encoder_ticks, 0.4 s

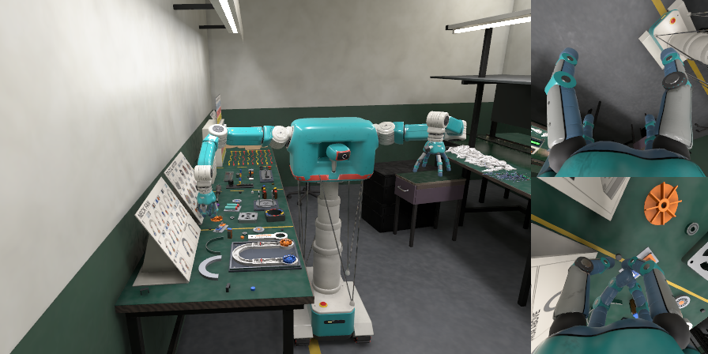R joints 40 95 -61 83 -79 76 103, 342 -625 870, -15 1 -99, 26 96 -3, 23, tips 0 -18 123, 13 0 123, 0 18 123, 12 0 102. L joints 64 81 -39 114 -78 106 -40, 394 359 1072, 0 0 -100, 0 -100 0, 126, tips 0 73 123, 73 0 123, 0 -73 123, -73 0 123. Torso joints 440. Base. Camera 1865 -401 1516, -96 3 -30, 3 100 -2
2499,3125,1356,2990,1149,2910,3215,23,0,-18,123,13,0,123,0,18,123,12,0,102,2782,2965,1605,3342,1160,3256,1595,126,0,73,123,73,0,123,0,-73,123,-73,0,123,440,0,0,2048

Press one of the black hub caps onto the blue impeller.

2499,3125,1356,2990,1150,2911,3214,45,0,-35,127,38,0,128,0,35,127,-17,0,121,2782,2965,1605,3342,1160,3256,1595,126,0,73,123,73,0,123,0,-73,123,-73,0,123,440,0,0,2048
